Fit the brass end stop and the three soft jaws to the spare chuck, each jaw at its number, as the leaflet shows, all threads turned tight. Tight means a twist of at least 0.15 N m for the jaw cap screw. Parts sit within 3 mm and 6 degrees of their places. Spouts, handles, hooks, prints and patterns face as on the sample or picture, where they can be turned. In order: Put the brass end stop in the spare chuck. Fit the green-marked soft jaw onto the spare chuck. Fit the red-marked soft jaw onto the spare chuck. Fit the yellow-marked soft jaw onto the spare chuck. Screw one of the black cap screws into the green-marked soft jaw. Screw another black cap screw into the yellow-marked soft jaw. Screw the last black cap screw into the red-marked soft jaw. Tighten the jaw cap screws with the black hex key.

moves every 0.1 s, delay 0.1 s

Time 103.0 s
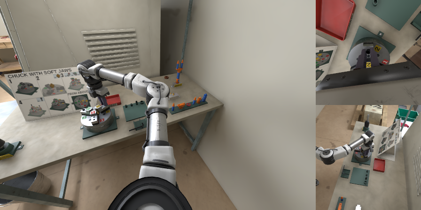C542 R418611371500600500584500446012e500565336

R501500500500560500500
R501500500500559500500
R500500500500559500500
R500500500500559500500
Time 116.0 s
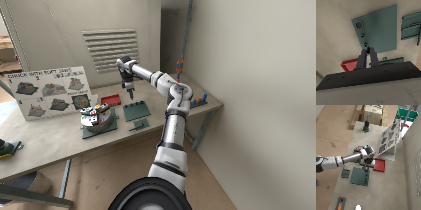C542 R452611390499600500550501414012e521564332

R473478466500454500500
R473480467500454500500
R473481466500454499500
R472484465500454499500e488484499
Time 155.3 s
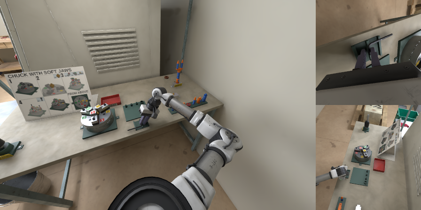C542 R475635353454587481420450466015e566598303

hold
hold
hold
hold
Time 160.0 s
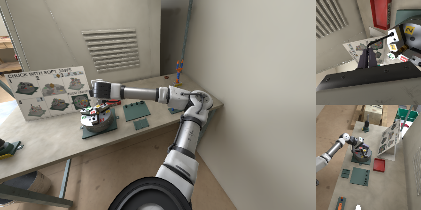C542 R416588371444550566520586453005e539569327

R493503495505500492500
R496501497503500496500
hold
hold
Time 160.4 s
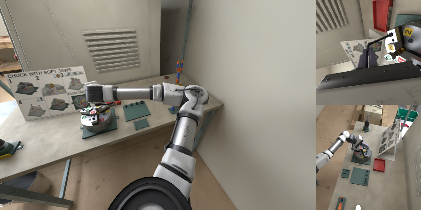C542 R413589370449551569529586458005e534564328

hold
R499500501500506500500
R499500502500513500500
R498501502500516500500
R499500502500516500500
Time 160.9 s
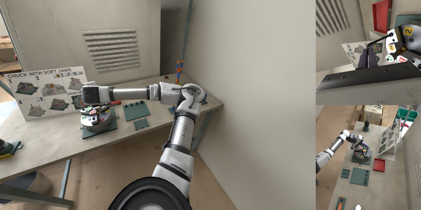C542 R413589370458551575524586455005e527562330

R499500502499513501500
R499500502499510501500
R499500501500506501500
hold
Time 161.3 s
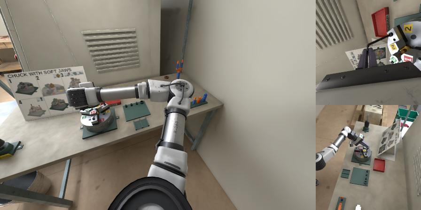C542 R413589371472551581516586452005e519560332

hold
R500500501500503500500
R500500501500506500500
R499500501500505501500
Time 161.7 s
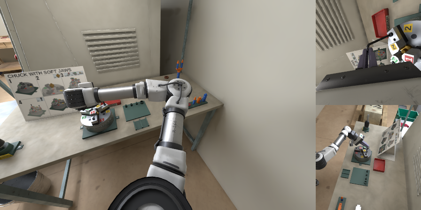C542 R413589371474551582514586451005e517560332

hold
hold
R500500500500497501500
R500500499500494501500
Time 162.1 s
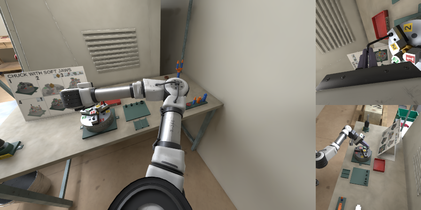C542 R413589371477551583513586451005e516560333

hold
hold
hold
R499499500
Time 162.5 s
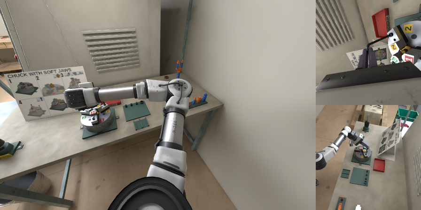C542 R413589371472550582515586452005e519560332

R499497500
R499494500
R499491499
R499484499500499501500
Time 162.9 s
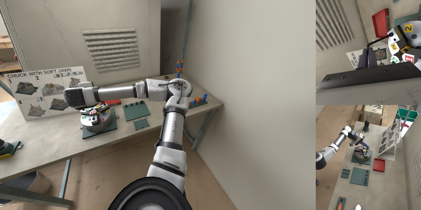C542 R413588371472551581515586451005e519560332

R496476498501497501500
R489482493500489502500
R481492490499479503500
R476497488498473504500
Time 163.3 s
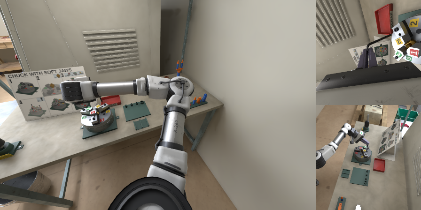C542 R411581370465551579517586452005e521558332

R473497486498471505500
R472499486497470504500
R472500487496470503500
R474501489496473503500
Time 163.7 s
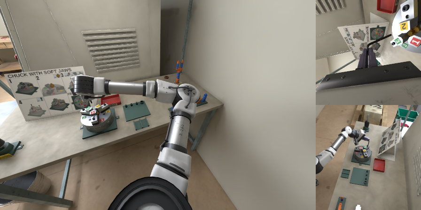C542 R399580364434551556531586459005e527566331

R478502491497477503500
R485507495498484502500
R492511498499492501500
R496508499499497501500
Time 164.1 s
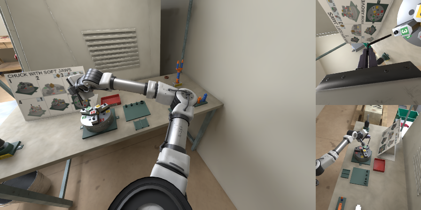C542 R390582360418550528541585467005e526571332

R499503499
hold
hold
hold
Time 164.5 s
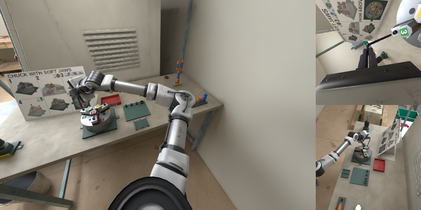C542 R389584360417549525541585468005e526574332

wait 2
R500502499501498499500
R501505498501496498500
R501506499500497499500
R500506500
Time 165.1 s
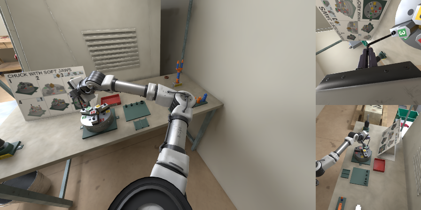C542 R389585359417550523543585470005e526574332

R500504500
R500503500
R500503500
hold
